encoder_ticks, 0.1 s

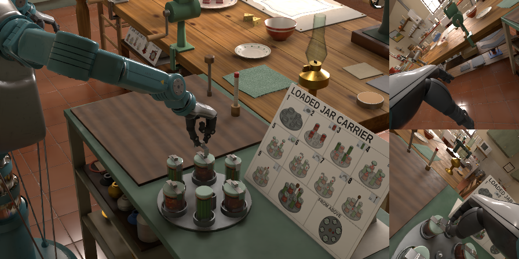R joints 46 112 -70 112 76 -22 31, 359 -561 151, 0 0 -100, 98 -21 0, 2, tips 15 35 124, 16 59 126, 7 45 63. L joints 15 15 11 132 11 -104 10, 435 333 137, 0 0 -100, -97 -23 0, 96, tips 15 12 123, 21 -106 124, 4 -106 125. Torso joints 300. Base. Camera -605 -1576 1036, 58 63 -52, 73 -68 -1
2569,3328,1252,3323,2909,1799,2397,2,15,35,124,16,59,126,7,45,63,2216,2217,2178,3550,2172,862,2167,96,15,12,123,21,-106,124,4,-106,125,300,0,0,2048

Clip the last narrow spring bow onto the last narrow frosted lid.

2603,3387,1176,3267,3208,1845,2072,0,16,44,122,17,50,123,7,45,63,2216,2217,2178,3551,2172,861,2167,96,15,12,123,21,-106,124,4,-106,125,300,0,0,2048
